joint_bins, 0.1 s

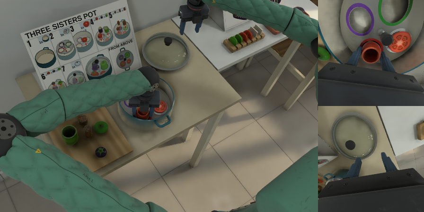R joints 106 25 -96 79 -77 93 -127, 894 -56 962, 0 0 -100, 2 -100 0, 58. L joints -51 131 50 127 105 -69 52, 612 214 847, 0 0 -100, -26 -97 0, 53. Torso joints 459. Base. Camera -20 449 1917, 50 -24 -83, -28 -95 10

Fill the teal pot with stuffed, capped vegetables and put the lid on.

128 128 128 128 128 128 128 135 127 128 127 128 127 129 128 118 128 128 128 128
